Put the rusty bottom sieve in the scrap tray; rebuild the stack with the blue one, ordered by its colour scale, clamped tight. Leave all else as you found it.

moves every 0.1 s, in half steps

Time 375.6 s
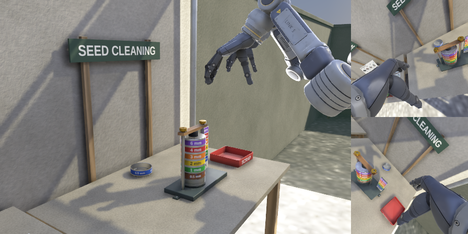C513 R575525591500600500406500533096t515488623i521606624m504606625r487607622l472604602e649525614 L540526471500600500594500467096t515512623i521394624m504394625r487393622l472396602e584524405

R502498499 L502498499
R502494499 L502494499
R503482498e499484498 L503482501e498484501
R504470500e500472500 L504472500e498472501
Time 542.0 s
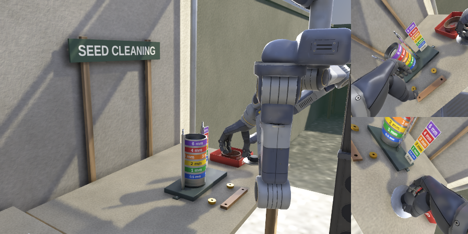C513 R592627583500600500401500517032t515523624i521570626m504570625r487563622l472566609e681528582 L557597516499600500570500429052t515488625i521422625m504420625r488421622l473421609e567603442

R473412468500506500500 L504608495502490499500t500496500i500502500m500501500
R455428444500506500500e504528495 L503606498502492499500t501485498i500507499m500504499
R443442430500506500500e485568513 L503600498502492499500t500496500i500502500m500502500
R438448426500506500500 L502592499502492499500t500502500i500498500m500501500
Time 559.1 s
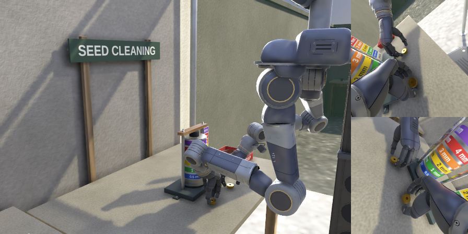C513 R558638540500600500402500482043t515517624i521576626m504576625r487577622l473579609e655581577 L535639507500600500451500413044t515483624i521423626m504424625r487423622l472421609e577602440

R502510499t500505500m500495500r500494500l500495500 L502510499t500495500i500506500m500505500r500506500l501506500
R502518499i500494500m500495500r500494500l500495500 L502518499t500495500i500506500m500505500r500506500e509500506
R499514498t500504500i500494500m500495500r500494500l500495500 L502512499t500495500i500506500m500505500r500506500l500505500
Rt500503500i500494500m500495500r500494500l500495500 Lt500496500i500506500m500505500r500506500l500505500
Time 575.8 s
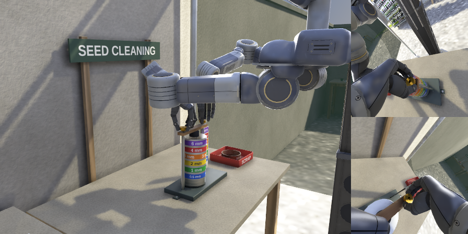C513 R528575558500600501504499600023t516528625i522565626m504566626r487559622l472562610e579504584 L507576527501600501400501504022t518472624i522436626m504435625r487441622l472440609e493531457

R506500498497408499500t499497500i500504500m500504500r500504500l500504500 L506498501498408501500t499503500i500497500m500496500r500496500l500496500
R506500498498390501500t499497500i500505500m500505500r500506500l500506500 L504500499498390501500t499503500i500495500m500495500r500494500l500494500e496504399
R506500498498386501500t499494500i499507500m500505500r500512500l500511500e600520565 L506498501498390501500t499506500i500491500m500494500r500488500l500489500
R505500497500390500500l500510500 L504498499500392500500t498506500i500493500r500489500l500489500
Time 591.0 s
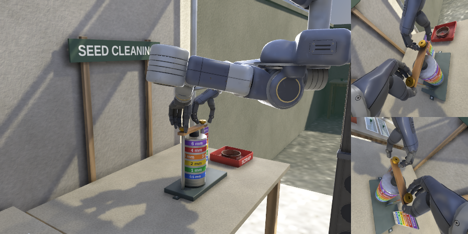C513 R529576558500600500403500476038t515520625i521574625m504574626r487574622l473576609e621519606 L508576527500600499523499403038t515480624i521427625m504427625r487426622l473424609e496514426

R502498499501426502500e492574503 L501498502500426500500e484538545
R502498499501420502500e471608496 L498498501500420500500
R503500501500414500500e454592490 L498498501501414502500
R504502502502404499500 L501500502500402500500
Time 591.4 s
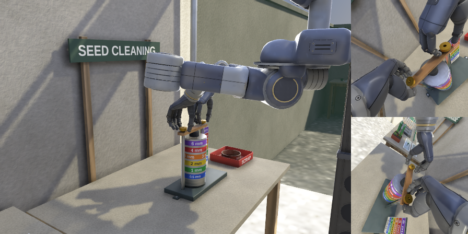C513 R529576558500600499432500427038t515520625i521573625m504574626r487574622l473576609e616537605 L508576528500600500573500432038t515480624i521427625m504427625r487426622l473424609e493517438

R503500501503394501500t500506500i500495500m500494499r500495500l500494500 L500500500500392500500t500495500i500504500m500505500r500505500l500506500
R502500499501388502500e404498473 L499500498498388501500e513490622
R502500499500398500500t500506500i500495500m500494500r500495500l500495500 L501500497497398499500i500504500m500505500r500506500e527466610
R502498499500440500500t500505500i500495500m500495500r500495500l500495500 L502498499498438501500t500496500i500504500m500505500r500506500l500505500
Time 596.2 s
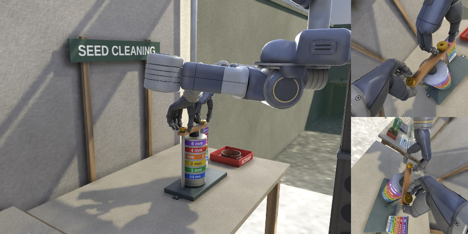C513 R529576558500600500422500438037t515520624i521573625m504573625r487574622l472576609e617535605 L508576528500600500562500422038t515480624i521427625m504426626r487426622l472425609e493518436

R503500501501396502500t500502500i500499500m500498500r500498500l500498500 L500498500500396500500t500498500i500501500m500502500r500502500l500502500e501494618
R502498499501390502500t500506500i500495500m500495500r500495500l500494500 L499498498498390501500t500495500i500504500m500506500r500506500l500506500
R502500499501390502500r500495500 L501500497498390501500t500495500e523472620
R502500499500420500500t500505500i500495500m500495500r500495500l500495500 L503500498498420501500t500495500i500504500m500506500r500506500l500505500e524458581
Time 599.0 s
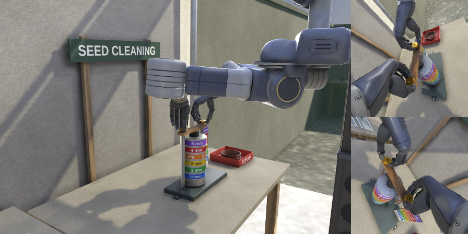C513 R529576557500600500400500506020t516530624i521565625m504566626r487560622l472561609e617531606 L508576527500600500494500400020t516470624i521436625m504434625r487440622l472438609e495520424

R502500503502584499500 L503498501500584500500t498484495i500508498m500505499
R502500503501590497500t500514496e408476478 L501500502500590500500e488554549
R503500505501596497500 L501500502500596500500
R503500505502600499500e397480459 L504500502500598500500
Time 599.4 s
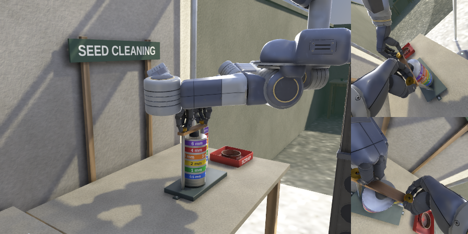C513 R528576557500600500431500572020t516530624i521565625m504566626r487560622l472561609e599527601 L508576526500600500428501431020t517470624i521435625m504434626r487440622l472438609e493531433

R505500504502600499500e406448450 L504500502498600501500e495510595
R506500505501600497500e416418441 L504498502498602501500
R508500504501600497500e428410433 L505500504498602501500
R509500503500580500500t500508498i500495499m500496499e450426440 L507498503498582501500t498491498i500505499m501503499
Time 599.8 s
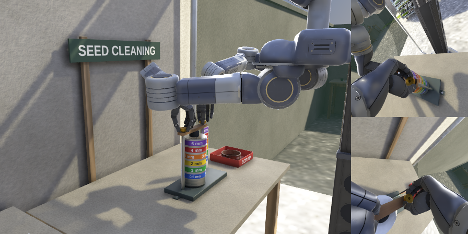C513 R528576558500600501497499600020t517529624i521564625m504565625r487560622l472561609e581512589 L507576526501600501400501496020t517470624i521436625m504434626r487440622l472438609e493531453

R508500502500540500500t500501500i500499500m500501500e480452467 L507498503498542501500t500499500i500501500m500501500
R508498502499494498500t500499500i500502500m500502500r500502500l500502500 L508498502498494501500t500501500i500499500m500499500r500498500l500498500
R507500500499450498500t500498500i500503500m500503500r500503500l500503500e528482517 L508500502498450501500t499502500i500497500m500497500r500497500l500497500
R506500498499422498500t499498499i500504500m500504500r500505500l500505500 L507500500498424501500t499503500i500496500m500495500r500495500l500495500
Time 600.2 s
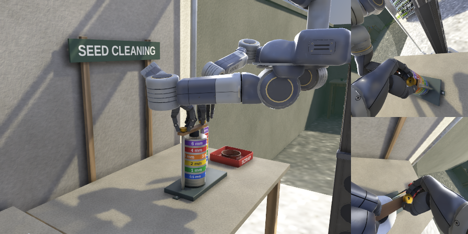C513 R528576558500600501483499599027t518525625i522566625m504568625r487562622l472564609e581505586 L508576527501600501402501482027t517474625i522433626m504432626r487438622l472436609e493532453

R506500498499412498500t497495499i500507500m500507500r500510500l500510500e566482540 L506500498498414501500t499505500i500492500m500493500r500490500l500490500e496504420
R503500498497410499500t497502500i499495500m500495500r500495500l500495500 L504498499498414501500t499497500i499506500m500506500r500506500l500505500
R503498498498412501500t498500501i499494500m500495500r500495500l500495500e582524553 L504498499500414500500t499497500i499506500m500506500r500506500l500505500e503490423
R503498498501430502500t499500501l501495500 L503498501500430500500l501505500
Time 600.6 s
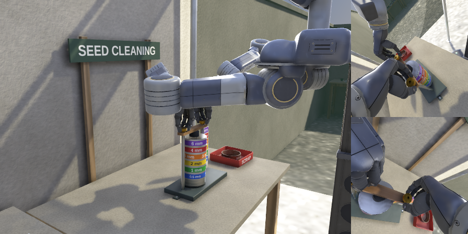C513 R529576558500600500427500569026t515525625i521567626m504566625r487561622l472562609e596504596 L508576527500600500432500427025t515475625i521436626m504435626r487440622l472437609e493531436

R503500498501462502500t500499500i500499499m500494500r500494500l501495500 L503500501500464500500i500507499m500506499r500507499l501505500
Rl500495500 Li500502499m500506499
Rm500494500r500494500l500495500 Lt500496499m500501499r500502500l500503500
Rt500506499i500496499m500499499r500501500l500501500 Lt501489498i500503499m500501499
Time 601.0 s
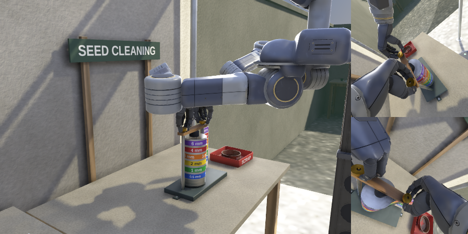C513 R529576558500600501421499561025t515524624i521567625m504562626r487555622l472558609e601506599 L508576527500600500439500421023t515475625i521437625m504436626r487444622l472441609e493530432

Rt501512498i500493499m500498498 Lt501483495i500507498m500503498
Rt501518496i500490498m500496498 L502498499t502480494i500510497m501505498
R502498496497518499500t502516495i500489497m501495497 L502498499500516500500m501506498
R501500497497552499500t502516496i499488497m501493498r500499500l500499500 L502498499500550500500t501482495i499510497
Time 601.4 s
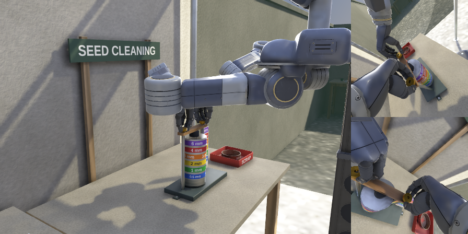C513 R529576558500600500427500569020t514529624i522566626m504563625r487558622l472560609e600506598 L508576527500600500432500427020t516472624i522438625m504436625r487443622l472441609e493531433

R499500498500578500500i499487497e421504462 L502498499500578500500m500507498e496510573
R500498500500588500500t503516496 L502498499500588500500
R502500499500590500500i499489497e425514457 L502498499500590500500e499494590
R502500499500590500500e433494448 L501498502500590500500
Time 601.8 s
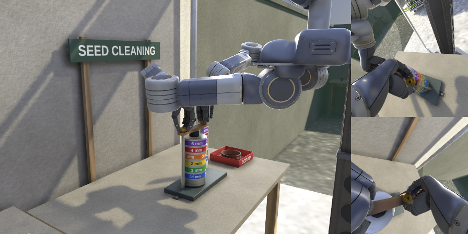C513 R529576558500600500474500597020t514528624i521564626m504562626r487557622l472559609e584508590 L508576527500600500403500475020t517472624i521438625m504437625r487443622l472441609e493532449

R502500499502574499500e451488456 L501498502500574500500
R502498499502540499500 L503498501500538500500e508510543
Rt504518495 Lt497482495m501505498e505524521
Rt503512497i500492498m500496498 Lt498488497i499507498m500504499e504526509
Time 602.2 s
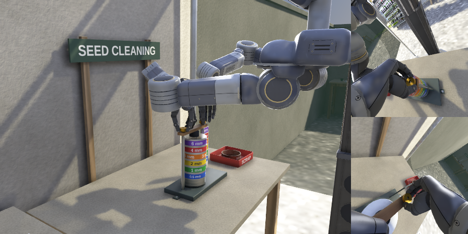C513 R529576558501600500508500600020t514528624i521565626m504562626r487557622l472559609e578506585 L507576527501600500400501508020t517472624i521437625m504437626r487443622l472441609e494534459

R502500499500498500500t501504499i500498499m500499499 Lt499496499i500502499m500501499
R503500501498486501500t500499500i500501500m500501500r500501500l500501500 L504498502501488502500t500501500i500499500m500499500r500499500l500499500
R503500501498448501500t499498500i500502500m500502500r500503500l500503500e532486522 L504500502501448502500t500502500i500498500m500498500r500497500l500497500e493504454
R503500501500412500500t499497500i500503500m500503500r500504500l500504500 L504500499500410500500t500503500i500497500m500497500r500496500l500496500
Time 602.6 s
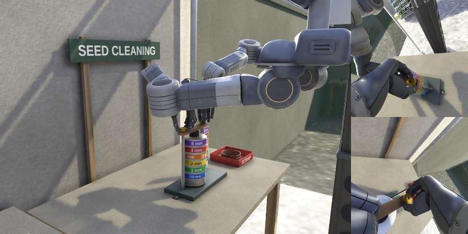C513 R529577558500600500481500598025t514526625i521567626m504564626r487559622l472561609e581505587 L508577527500600500402500482025t517475625i521435626m504435626r487442622l472439609e493536454

R504498499500394500500t500496500i500504500m500505500r500506500l500506500e580482547 L503498498500394500500t500503500i500495500m500495500r500494500l500494500
R505498497500392500500t500492500i500507500m500510500r500515500l499514500 L504498499500392500500t499507500i500491500m500490500r500488500l500489500
R506498498501398502500t501495500i500505500r500512500l500511500e600530558 L504498499500398500500t498504500i500493500m500493500r500488500l500488500
R503498501498404501500t501498500m500505500r500509500l501509500e600554555 L504498502502404499500t498502500r500490500
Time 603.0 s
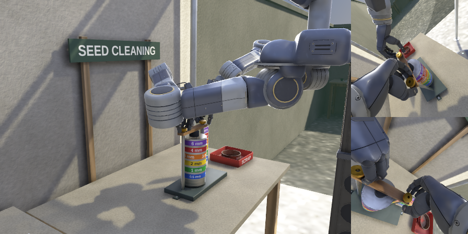C513 R529576558501600501423500564038t514519625i521573626m504573626r487571622l472573609e600505598 L508577527499600500436499423039t517481625i521427626m504427625r487431622l472429609e494538434

R501500502498410501500l501503500e598564547 L502498503502408499500
R501500502498414501500 L503498501500412500500e506474462
R503500501500418500500 L502498499500416500500
R503498501500422500500 L502500499502422499500
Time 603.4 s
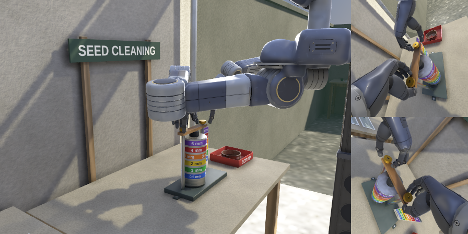C513 R529577558501600501400501504039t515520624i521574626m504574626r487574622l473576609e617514605 L508576527499600499496499400039t515480625i521426625m504426626r487426622l472425609e495533425

R502498499498424501500 L503500501502424499500e495476513
R500498500498424501500 L501498502500424500500
R500498500501422502500e489592502 L499498503500420500500
R501500502501418502500e468610495 L499498503500418500500
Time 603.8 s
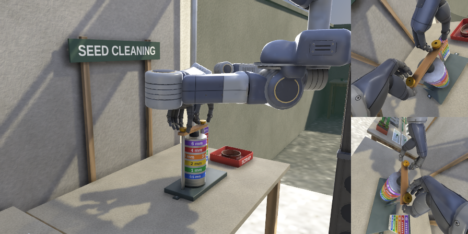C513 R529576558500600500414500449039t515520624i521574626m504574626r487574622l473576609e620528606 L508576527500600500551500414039t515480625i521426625m504426626r487426622l472425609e494527431

R503502501500410500500 L501500502500412500500
R503502498500400500500 L502500499500400500500
R503500498500394500500 L499500498500392500500e504492620
R502500499501390502500t500502500i500497500m500498500r501498500e403486474 L499500498499390498500t500498500i500501500m500501500r500502500l500501500e517456617
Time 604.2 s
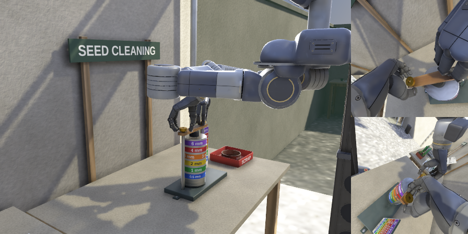C513 R529577558500600499479499402039t515520624i521574626m504574626r487574622l473576609e607539603 L508577528500600501598500479039t515480625i521426625m504426626r487426622l472425609e493525452

R502498499501390502500t500506500i500493500m500494500r501494500l500496500e400470467 L501500497497390499500t500494500i500505500m500506500r500506500l500505500e530424608
R502498499503392501500 L502498496498392501500t500494500e541412596
R502498499503420501500t500505500i500493500m500494500r500494500l500496500 L503496498500420500500t500494500i500505500m500506500r500506500l500505500e535438566
R502498496500462500500t500505500i500493500m500494500r500494500l500496500 L502496499500462500500t500500499i500505500m500506500r500506500l500505500
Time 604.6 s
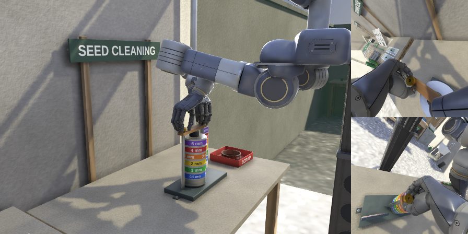C513 R529576558500600499544499410025t515526625i521566626m504567626r488567622l473571609e588534596 L508576528500600500590500543027t515474625i521431626m504432626r487433622l472430609e500509471

Rt500504500i500493500m500494500r500494500l500495500 Lt500501500i500506500m500506500r500506500l500505500
Rt500500499m500494500r500494499l500495500 Lt500498499i500501499m500501499l500505500
Rt500505499i499495499m500498499r500493499l500492500 Lt501491499i499503499m500501499
Rt501512497i499493497m500498498l500491500 Lt501485497i499506498m501503498
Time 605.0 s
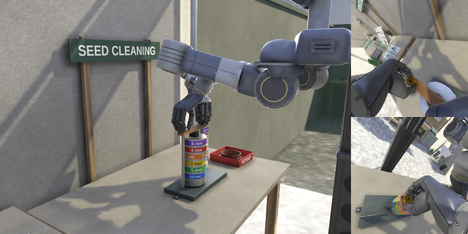C513 R529576558500600499545499411023t515525625i521563627m504563626r488560621l472565609e587534595 L507576528500600500590500544024t515473624i521433625m504434626r487438622l472436609e500509472

R501500502t501519495i499490496m500497497 Lt501483496i499509498m501505498
R500500500502510499500t502528491i499485495m500493497 L502500499500510500500t502476491i499515495m501508496e502488496
R502498499502526499500t503533487i499481493m501490496 L502500499500526500500t503471488i499518494m500510496e500476483
R502498499501538502500i499480492 L502498499500536500500t503470487i499520493m500511496r500501500l501501500
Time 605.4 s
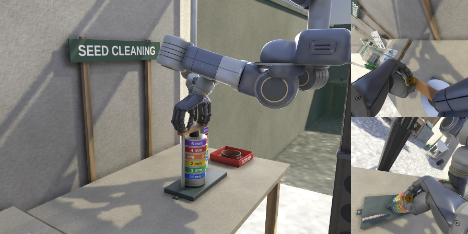C513 R529576558500600500533500406019t515529624i521563626m504565625r488557621l472558609e589534596 L508576528500600500595500533021t515469624i521433625m504434625r487438622l472436609e500506471

R501498497499540503500t504532487i499479492m501488496r500499500l500499500 L500498500500538500500t503471488r500502500
R501498497500538500500 L500498500500538500500t502479492i500516495m501508497
R501498497500538500500m500487495e532500515 L502498499502540499500l500501500
R501500497500540500500 L502498499502540499500t502475491i500517495m501509497
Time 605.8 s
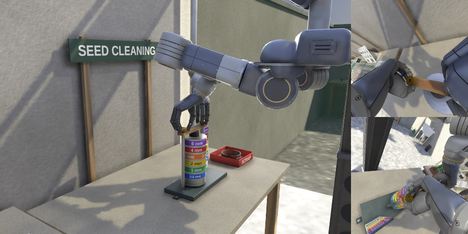C513 R529576558500600500504500400019t514529624i523562626m504565626r488556621l472558609e597536600 L508576528500600500600500504021t515470624i521433625m504435625r487440622l473437609e499505464

R502500499500540500500 L501498502500538500500t503471489i499519494m501510497e495488467
R500498500500538500500 L501498502500538500500t503474490i499518495m501509497
R500498500500538500500 L503498501502540499500t503471488i499518494m501510496
R500498500500540500500 L503500501502540499500t504470487i499519493
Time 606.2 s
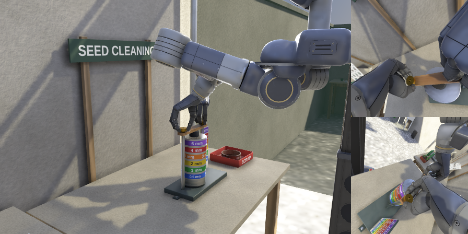C513 R529576558501600500475500403019t515529624i523562626m503565626r488556621l472557609e604537602 L508576527500600500597500475021t515470624i521433625m504435625r487440622l473438609e498503456

R500500500501540502500e534498511 L501500502501538502500e493500461
R500500500501538502500 L501498502500538500500
R501498502500538500500 L503498501500540500500
R501498502500540500500 L501498502502540499500
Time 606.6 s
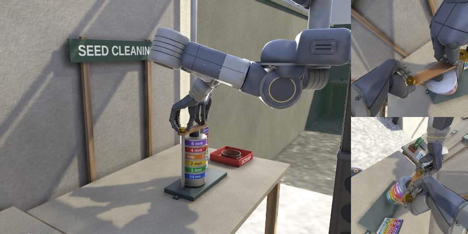C513 R529576558500600499448500414019t514529624i523562626m503565626r488556621l472557609e612537604 L508576527499600499585500448020t515469624i520433625m504435625r487440622l473438609e496503447

R501498502501540502500e532486507 L502498503502538499500
R501498502501528502500t506532486m501487495 L502498503502528499500
R499498503500512500500 L502498503502514499500
hold
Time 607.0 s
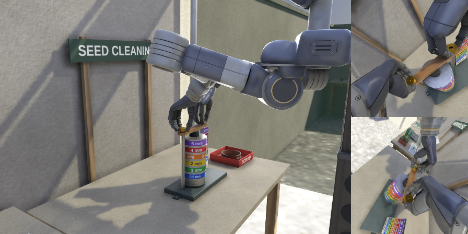C513 R529576557500600499435500424019t513529624i523561626m504565626r488556621l472557609e616535605 L508576527500600500576500435020t516470624i520433625m504435625r487440622l473438609e496505440

hold
R501498504500518500500 L504498502500516500500e490534482
R501498504500534500500 L504498502500532500500
R499500503503540501500t508532487i497480492 L504498502502538499500t502470488
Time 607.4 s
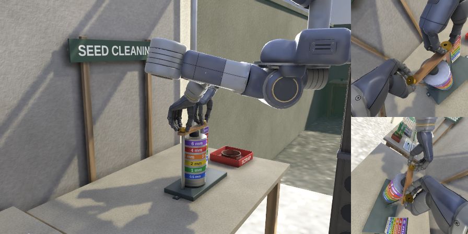C513 R529576557500600499426499432019t513529624i523561626m504565626r488556621l472557609e618534606 L508576527500600500568500426020t516470624i520433625m504435625r487440622l473438609e495509436

R501498504503536501500 L505498504502538499500
R501498504500524500500 L503498505500524500500
hold
Lt500470487m501508497
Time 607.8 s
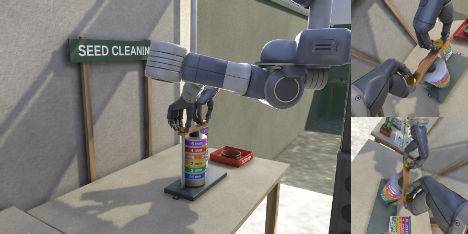C513 R529576557500600499416499446019t513529624i523560626m504566626r488556621l472557609e620531606 L508576527499600500554500416020t517470624i520434625m504436625r487440622l473438609e495511432

L505498504
R502500506503504501500t509533486m501485494 L505498504502504499500
R502500506503518501500e503482501 L505498504502518499500
R500498507502532499500 L505498504500532500500
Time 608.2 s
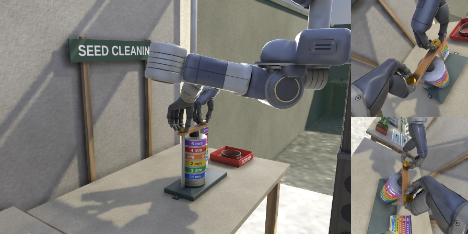C513 R529576557500600499412500453019t513529624i523560626m505566626r488556621l472557609e621530606 L508576527499600500546500411020t517470624i520433625m504436625r487440622l473438609e495512430

R502500506502538499500 L505498504500538500500t499470487
R502500506501538502500e502466499 L505498504502536499500
R500498507501526502500t511533486 L506498505501524497500
hold
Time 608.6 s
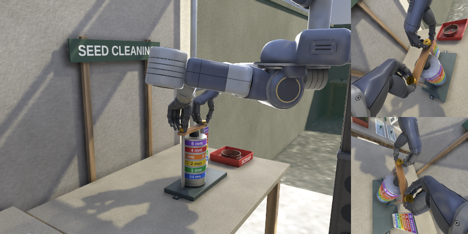C513 R529576557499600499404499472019t512529624i523560626m505567626r488556621l472557609e622524606 L507577527500600500527500404020t517469624i520433625m504436625r487440622l473438609e496514426

R501500509502504499500
L508498504t497470487i501520493
Rt510526491i498486495m499487495 L508498504502504499500
Rt503509498i499495499m500496499 L508498504502518499500
